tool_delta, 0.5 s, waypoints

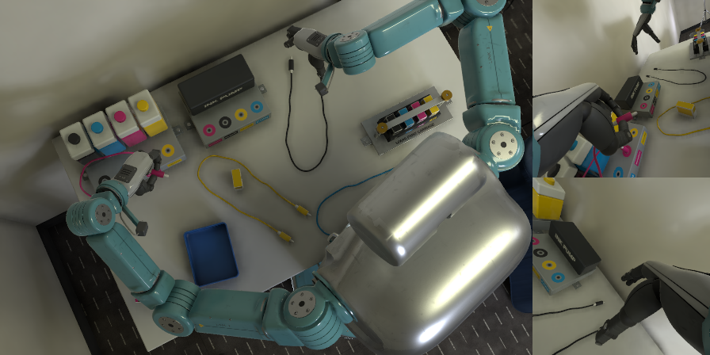R 88 1215 506, 0 100 0, -67 0 74, 96, tips 15 -12 123, 21 106 124, 4 106 125. L -248 1210 239, 23 97 13, -27 19 -95, 1, tips 18 -35 106, 18 -57 108, 7 -45 63. Base. Camera 1407, 0 98 18, 100 0 0

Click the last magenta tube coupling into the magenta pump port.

R500500500t500500500 L534414433509454536499t503483489i504518488m500500500
